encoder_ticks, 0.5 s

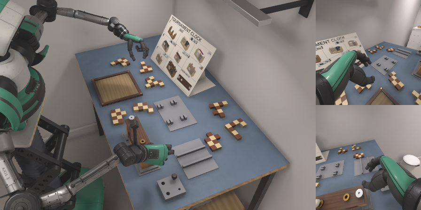R joints 34 49 -35 101 59 -46 55, 563 -156 174, 8 67 -74, 99 -16 -3, 38, tips 15 20 124, 24 73 126, 6 73 125, -10 40 66, -22 40 59. L joints 100 91 -116 90 159 -35 -44, 488 409 207, 16 -61 -78, -96 7 -26, 41, tips 14 -19 125, 24 -75 126, 6 -74 125, -10 -40 66, -21 -39 59. Torso joints 319. Base. Camera 520 -858 1096, 4 71 -70, 100 -5 0
2429,2608,1648,3202,2716,1525,2677,38,15,20,124,24,73,126,6,73,125,-10,40,66,-22,40,59,3184,3081,728,3071,3856,1644,1549,41,14,-19,125,24,-75,126,6,-74,125,-10,-40,66,-21,-39,59,319,0,0,2048

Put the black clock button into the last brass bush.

2428,2577,1651,2985,2858,1620,2434,38,15,20,124,23,73,126,6,73,125,-10,40,66,-21,39,58,3184,3080,728,3070,3857,1644,1549,41,15,-19,125,24,-75,126,6,-75,125,-10,-40,66,-21,-40,59,319,0,0,2048
